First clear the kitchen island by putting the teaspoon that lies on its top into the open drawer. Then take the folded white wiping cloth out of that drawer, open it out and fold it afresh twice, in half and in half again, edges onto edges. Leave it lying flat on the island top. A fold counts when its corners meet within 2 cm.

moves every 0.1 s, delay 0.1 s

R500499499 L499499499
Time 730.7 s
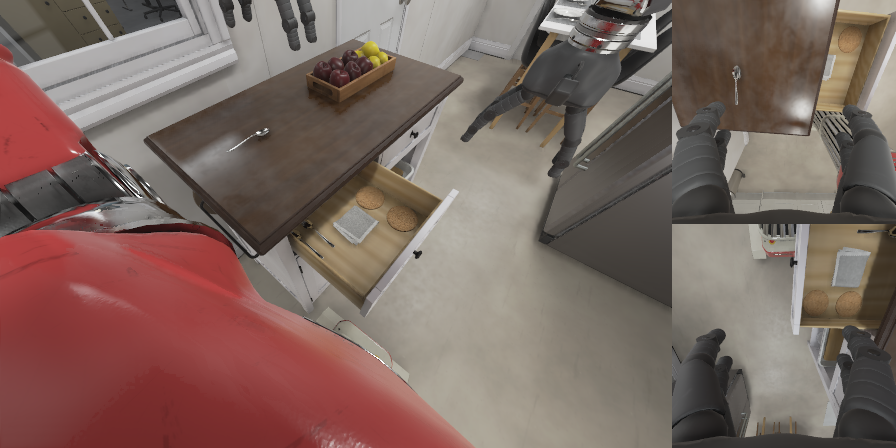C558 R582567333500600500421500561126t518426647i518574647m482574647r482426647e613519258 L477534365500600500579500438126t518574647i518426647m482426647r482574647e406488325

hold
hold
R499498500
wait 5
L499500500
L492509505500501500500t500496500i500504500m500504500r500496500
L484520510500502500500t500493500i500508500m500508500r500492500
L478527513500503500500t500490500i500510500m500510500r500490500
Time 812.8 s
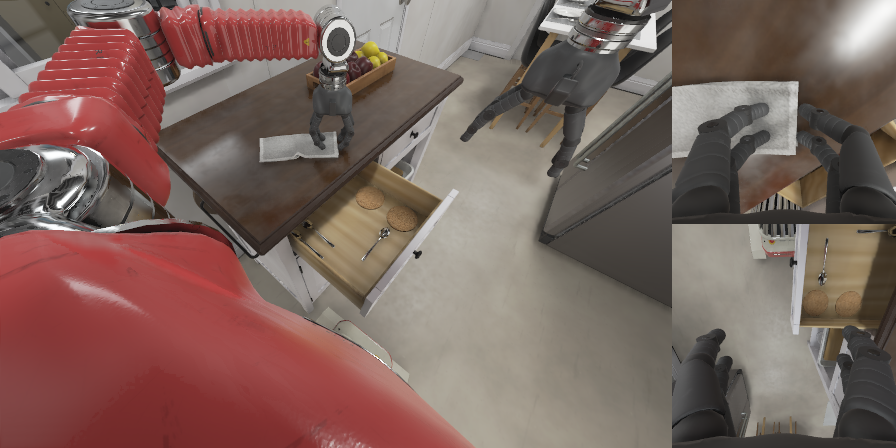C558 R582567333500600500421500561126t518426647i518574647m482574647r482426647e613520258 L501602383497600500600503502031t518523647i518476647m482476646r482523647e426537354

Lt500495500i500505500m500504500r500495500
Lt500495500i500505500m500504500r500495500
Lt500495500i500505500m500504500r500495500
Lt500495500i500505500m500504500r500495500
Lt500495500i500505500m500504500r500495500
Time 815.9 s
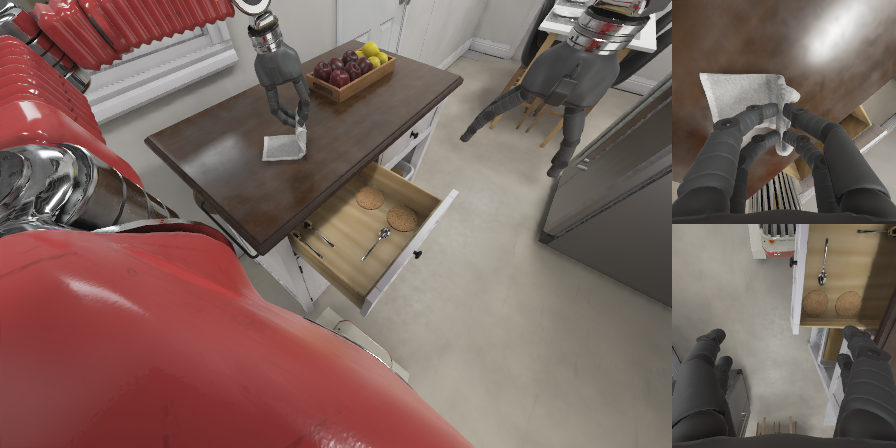C558 R582567333500600500421500561126t518426647i518574647m482574647r482426647e613520258 L480583381521598503597479508000t518503647i518487647m482489646r482505648e398535337

L470516498501499490500
L471518498501499491500
L476520498500499494500
L481520499500500496500
L486516500
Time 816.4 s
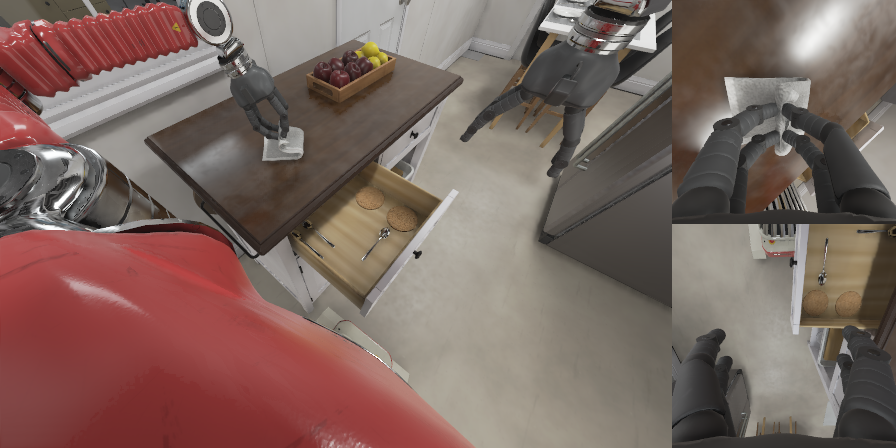C558 R582567333500600500421500561126t518426647i518574647m482574647r482426647e613520258 L467593380535594504593465509000t518503647i518487647m482489646r482506648e385538323

L490512499t500471480i500542472m500539474r500458468e495503494
L494506499t500479487i500533481m500530483r500469479e497503497
Lt500498496i500514494m500511495r500491493e499502499
Lt500511499i500498499m500496500r500508498
Lt500512500i500495500m500494501r500510499
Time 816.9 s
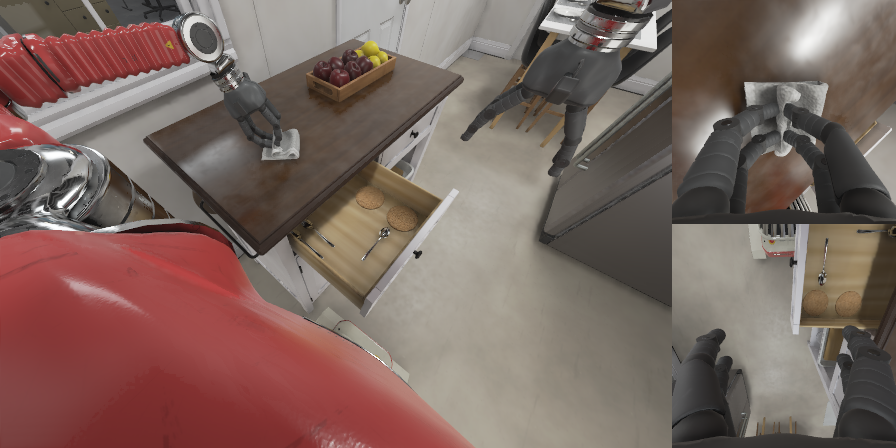C558 R582567333500600500421500561126t518426647i518574647m482574647r482426647e613519258 L462598380537593504592463509001t518505647i518488647m482490646r482507648e383538320

Lt500510500m500492502r500509499
Lt500504500m500495501r500506500
Li500499500m500499500r500502500
Lt500499500r500500501
hold
L499498499500500501500r500499500
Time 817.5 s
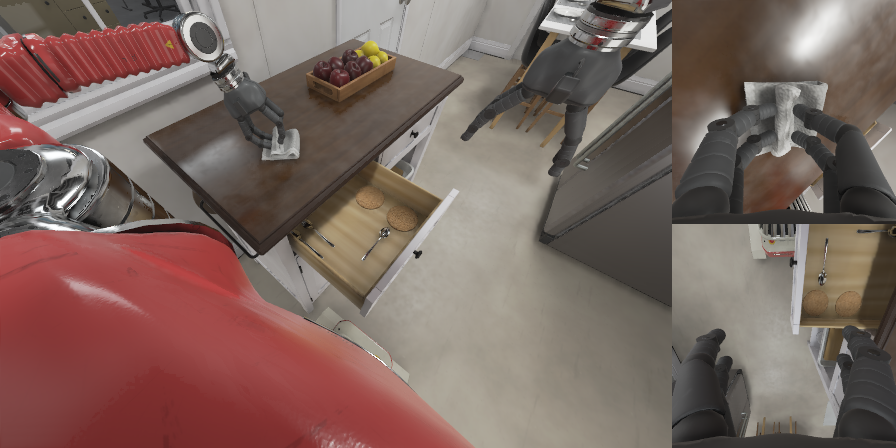C558 R582567333500600500421500561126t518426647i518574647m482574647r482426647e613519258 L462598380537593504592463509017t518517646i518484647m482483647r482517647e383538320

L499490499500500506500
L500481499499500512500t500502500i500498500m500498500r500501500
L501477499498500514500t500505500i500494500m500495500r500505500
L502475499498500513500t500508500i500491500m500491500r500509500
L504466496499500511500t500510500i500489500m500489500r500511500
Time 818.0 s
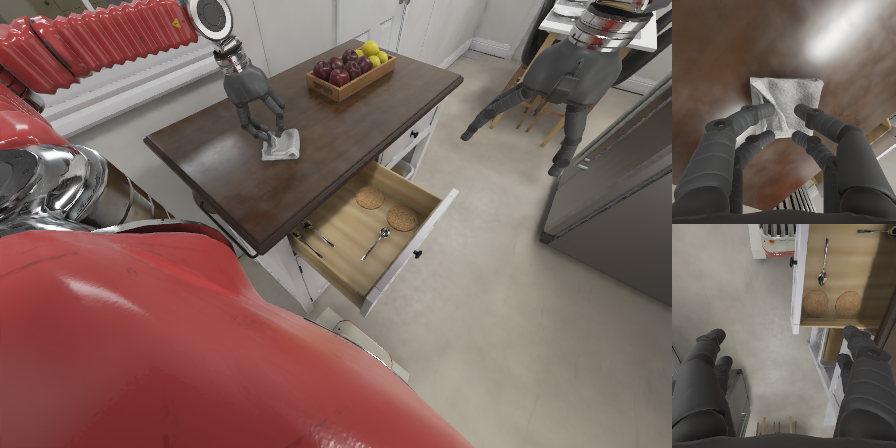C558 R582567333500600500421500561126t518426647i518574647m482574647r482426647e613519258 L462590380521598502597479509023t518520647i518481646m482481647r482519647e386537325

L506458494500500510500t500511500i500489500m500489500r500512500
L508453492499500509500t500511500i500489500m500489500r500512500
L509452492499500508500t500511500i500488500m500489500r500512500e521489520
L507461494499500507500t500511500i500488500m500488500r500511500e519489516
L505471495499500506500r500508500e515490511
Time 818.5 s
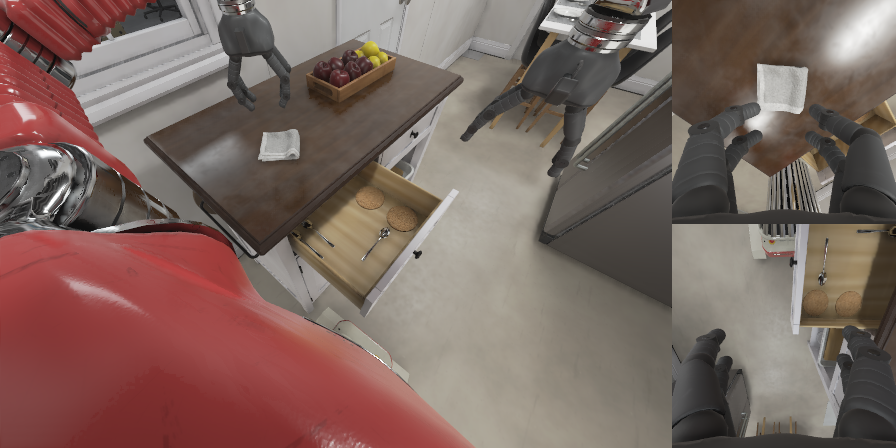C558 R582567333500600500421500561126t518426647i518574647m482574647r482426647e613520258 L465568377504600501599496510058t518537647i518464647m482464647r482537647e395535335

L502484497
hold
hold
hold
L501507500501488500500t500498500i500502500m500502500r500498500
L501515502501476501500t500495500i500505500m500505500r500495500
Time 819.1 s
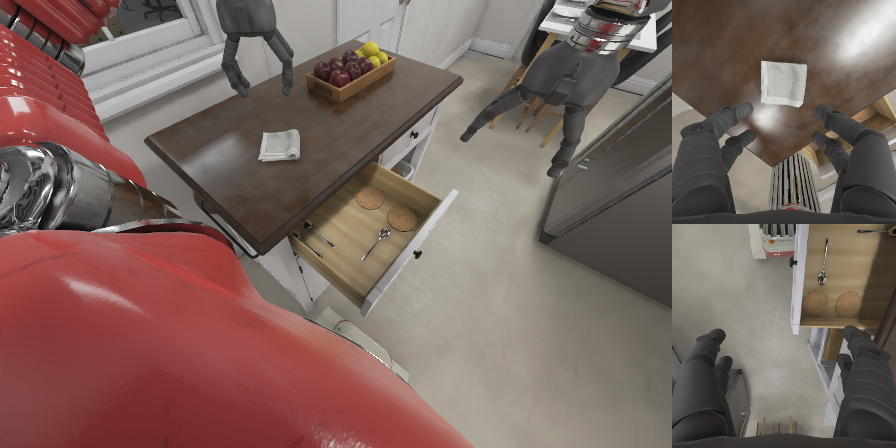C558 R582567333500600500421500561126t518426647i518574647m482574647r482426647e613520258 L466562376500600500600500510069t518543647i518457647m482457647r482542647e399532338

L501519503501470501500t500491500i500509500m500509500r500492500
L501520503501468500500t500490500i500511500m500511500r500490500
L501520502501467500500t500489500i500511500m500511500r500489500
L501519502501467501500t500489500i500511500m500511500r500488500
L502520503501467501500t500489500i500512500m500512500r500488500
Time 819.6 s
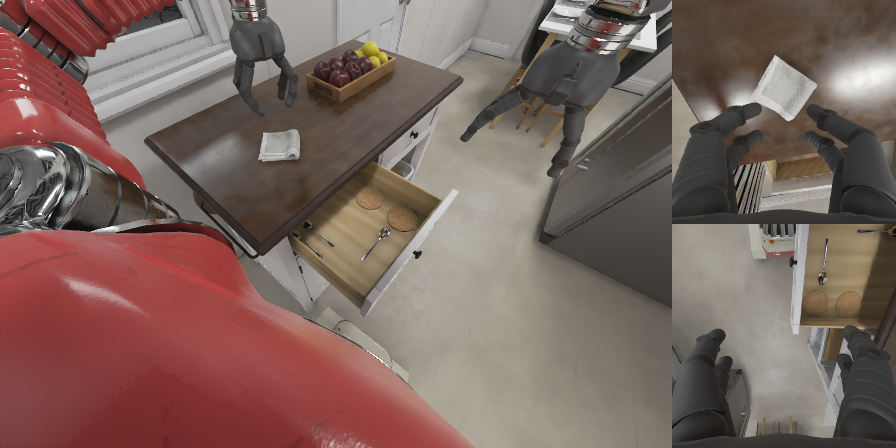C558 R582567333500600500421500561126t518426647i518574647m482574647r482426647e613520258 L467573378498600501579501561046t518531647i518469647m482469647r482532647e399534338

L502521503501466501500t500489500i500512500m500512500r500488500
L501520503501466501500t500496499i500506498m500507498r500493498
L501519503501467501500t500486495i500519493m500519493r500480493
L501520502501467500500t500498500i500502500m500502500r500498500
L502519502501469500500t500496499i500506499m500506499r500494499
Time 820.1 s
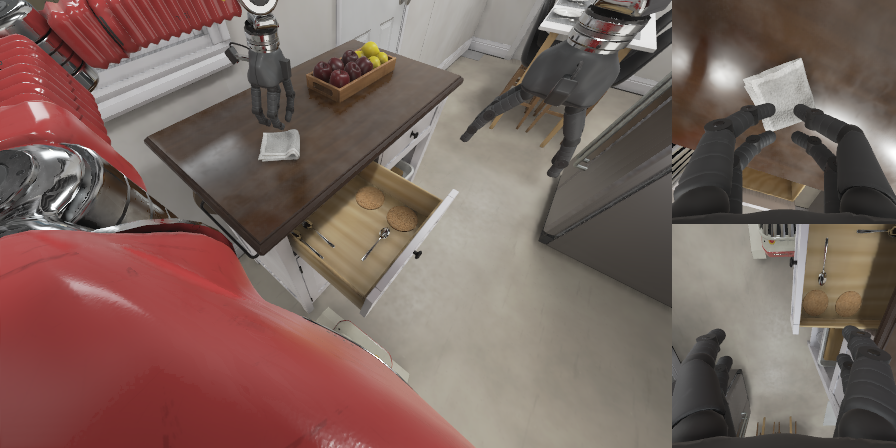C558 R582567333500600500421500561126t518426647i518574647m482574647r482426647e613520258 L468585380495600500527501596014t518515645i518485644m482486645r482514645e400536339

L501516502501476501500t500488496i500517493m500517493r500483493
L501512501501486501500t500503502i500496502m500496502r500504502
L501509500501494500500t500507503
L501508500
L501508500
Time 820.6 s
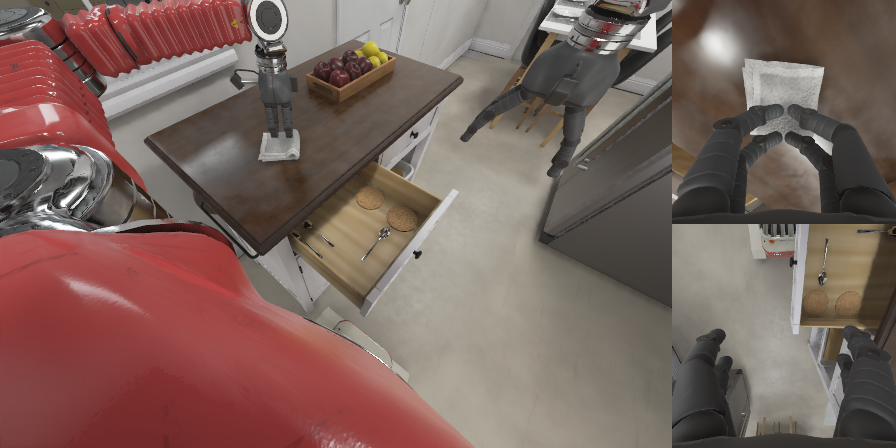C558 R582567333500600500421500561126t518426647i518574647m482574647r482426647e613520258 L469594381494600500490500600009t518513646i518489645m482489645r482511645e401537340

L501508500
L501509499r500501500
L501508499t500501500i500498500m500498500r500502500
L501504499t500504500i500495500m500495500r500505500e501497502
Li500496500
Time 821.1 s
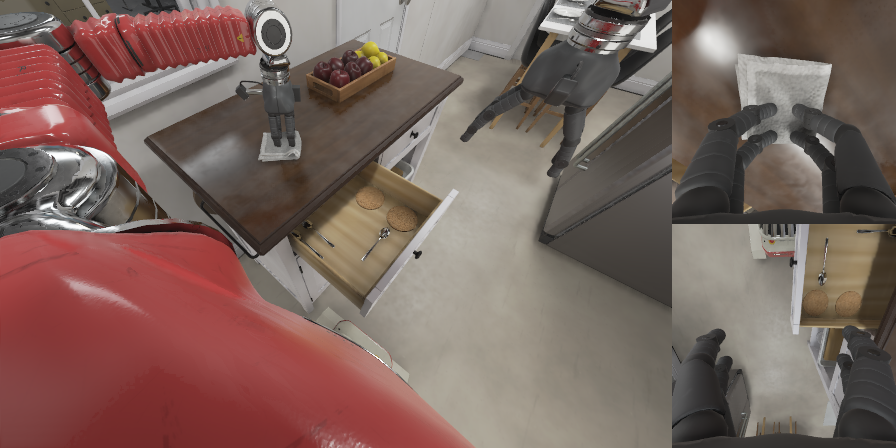C558 R582567333500600500421500561126t518426647i518574647m482574647r482426647e613520258 L470599381494600500491500600016t518516647i518484646m482484647r482516647e402538340

Lr500504500
Lr500503500
Lt500504500i500496500m500496500r500507500
Li500496500m500495500r500508500
Lm500496500
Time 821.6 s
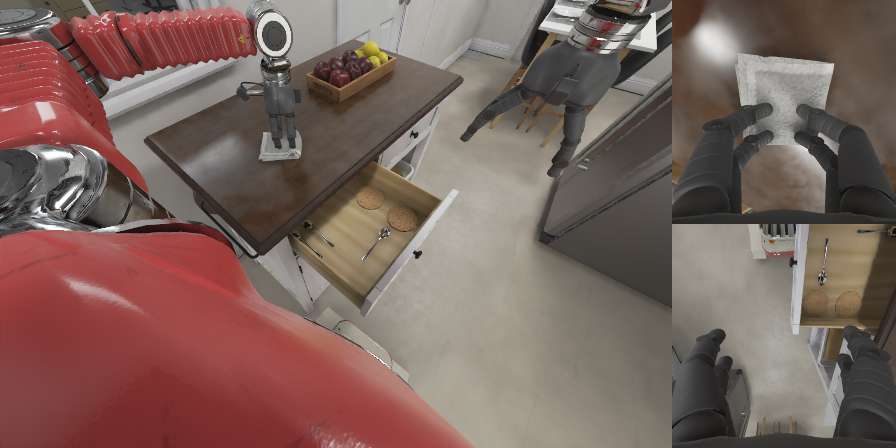C558 R582567333500600500421500561126t518426647i518574647m482574647r482426647e613520258 L470599381494600500491499600028t518522647i518479647m482479646r482522646e402537340

Lr500502500
Lt500504500i500496500m500496500r500502500
Lt500504500i500495500m500495500
Li500496500m500496500
hold
hold
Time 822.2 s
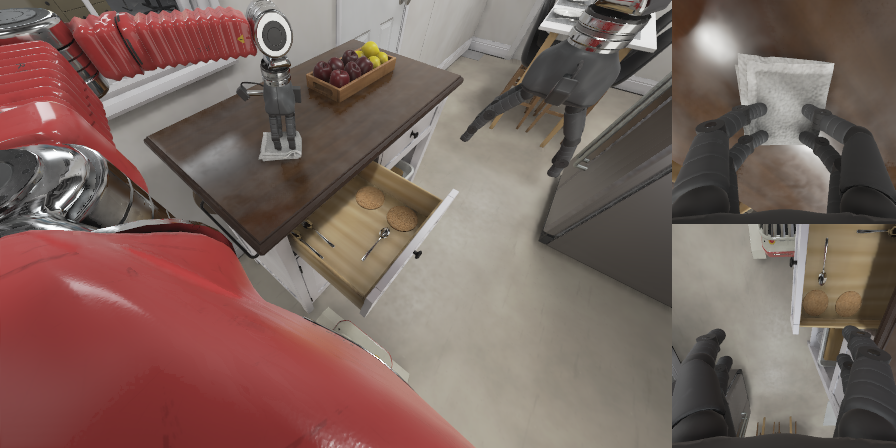C558 R582567333500600500421500561126t518426647i518574647m482574647r482426647e613520258 L470599381494600500491499600040t518528647i518472647m482473646r482527646e402537340

Lt500502500i500499500m500498500r500502500
Lt500504500i500496500m500496500r500505500
Lt500504500m500496500
hold
hold
Lt500504500i500496500m500496500r500504500
Li500496500m500495500r500505500
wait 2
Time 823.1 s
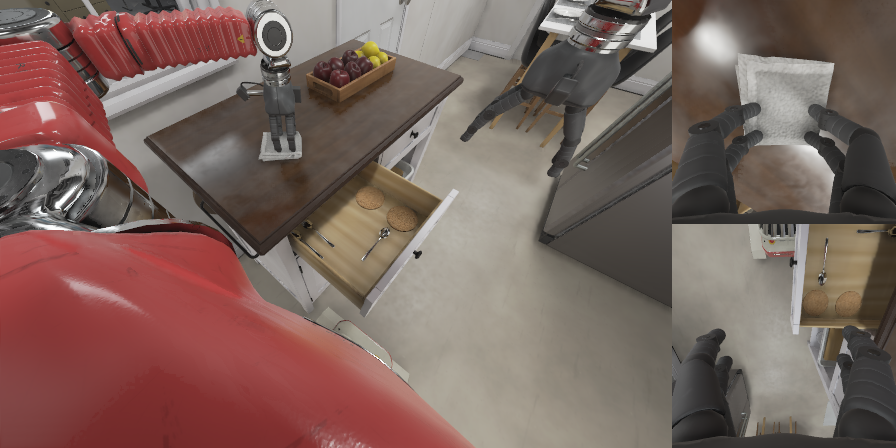C558 R582567333500600500421500561126t518426647i518574647m482574647r482426647e613520258 L470599381494600500491499600054t518535647i518465647m482465646r482535646e402537340

Lr500502501
Lt500502500i500498500m500498501r500502501
Lt500505500i500495500m500495500r500504500
Lm500496500r500505500
hold
Lr500504500
hold
L499498499
L499489499
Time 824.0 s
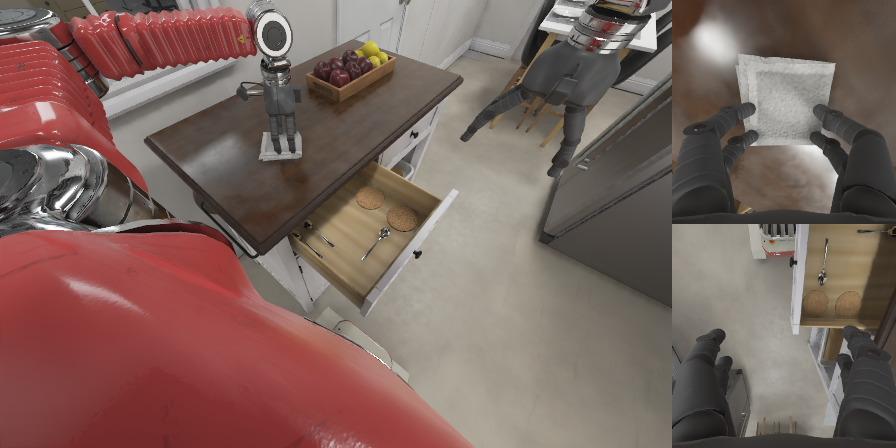C558 R582567333500600500421500561126t518426647i518574647m482574647r482426647e613520258 L470599381494600500491499600064t518540647i518460647m482461646r482541646e402537340

L499479500t500502500i500498500m500498500r500502500
L498473499500501500500t500505500i500495500m500494500r500504500
L497470499500502499500t500507500i500492500m500492500r500506500
L493462499499506498500t500506500
L490455499500509498500
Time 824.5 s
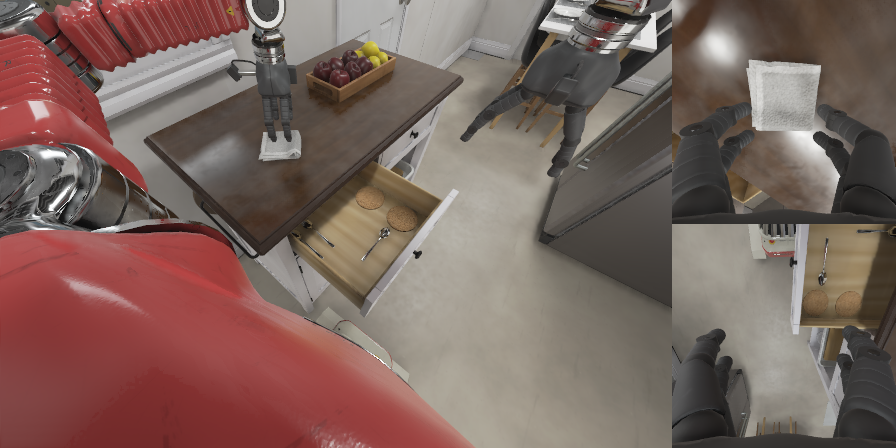C558 R582567333500600500421500561126t518426647i518574647m482574647r482426647e613520258 L469587381496600500493500600076t518546647i518454647m482454647r482546647e401536340

L488453498500509498500
L488454497500509498500
L491462498500508498500
L494473499500506499500
L496486499
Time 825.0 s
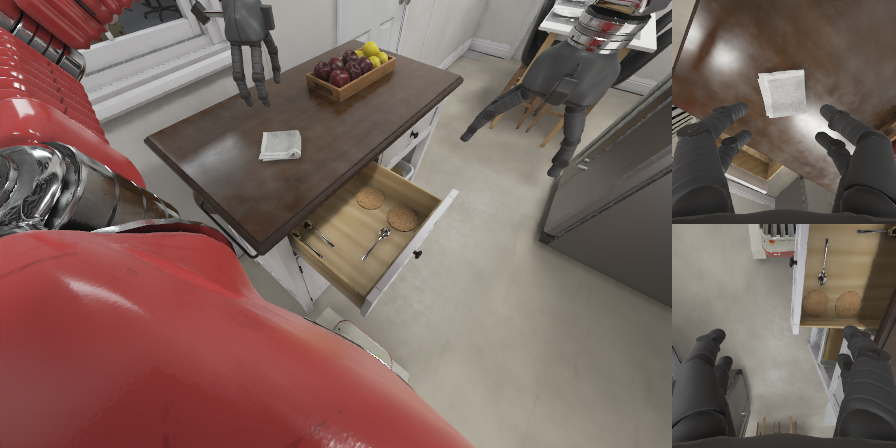C558 R582567333500600500421500561126t518426647i518574647m482574647r482426647e613520258 L464564380500600501510499600080t518548647i518452647m482453646r482548647e399533338

L499495499
hold
hold
hold
hold
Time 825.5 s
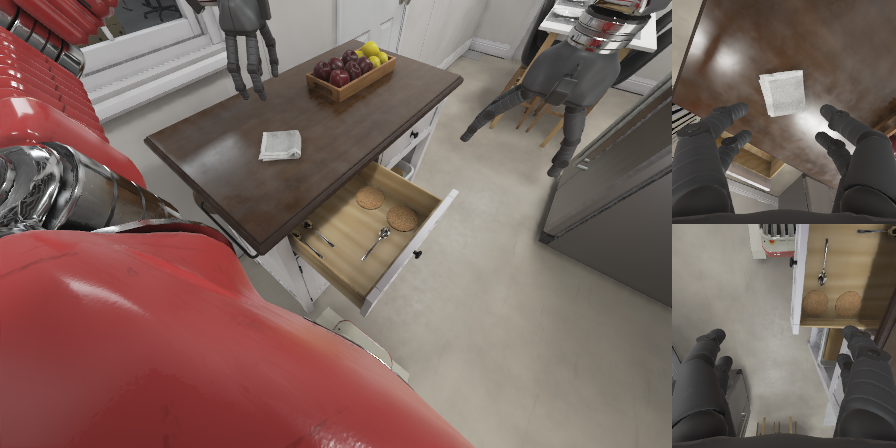C558 R582567333500600500421500561126t518426647i518574647m482574647r482426647e613520258 L463562380500600501511499599080t518548647i518452647m482453646r482548647e399532338

hold
hold
L499499499
hold
hold
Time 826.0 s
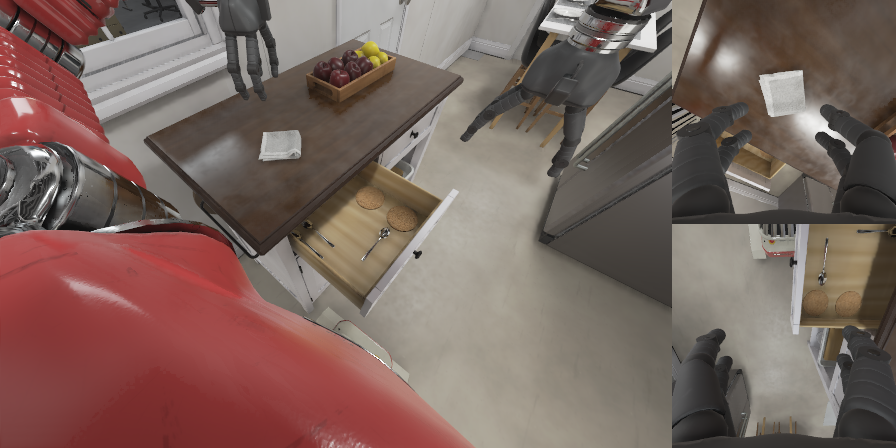C558 R582567333500600500421500561126t518426647i518574647m482574647r482426647e613520258 L463562380500600501511499599080t518548647i518452647m482453646r482548647e399532338

done
